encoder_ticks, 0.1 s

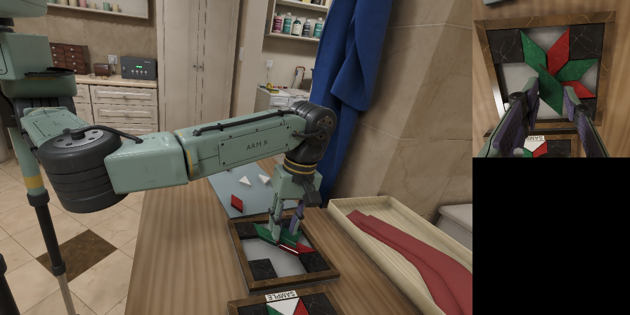R joints 70 92 -81 80 91 -100 -73, 735 -295 71, 0 1 -100, 99 -12 -1, 33. Torso joints 617. Base. Camera 468 -664 422, 31 86 -40, 95 -30 10
2846,3099,1131,2960,3089,912,1219,33,617,0,0,2048

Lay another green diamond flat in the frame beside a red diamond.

2838,3092,1121,2897,3067,924,1134,26,618,0,0,2048
